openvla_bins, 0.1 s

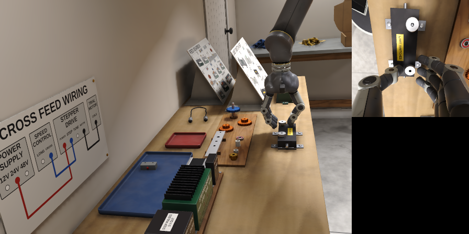R 373 9 1301, 11 94 32, -95 1 30, 32, tips 0 -29 176, 30 26 178, 0 27 178, -30 26 178. Base. Camera 520, -11 -94 -32

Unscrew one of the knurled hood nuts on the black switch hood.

128 128 128 133 167 141 54 128 128 128 128 128 128 128 128 128 128 128 128 128 128 128
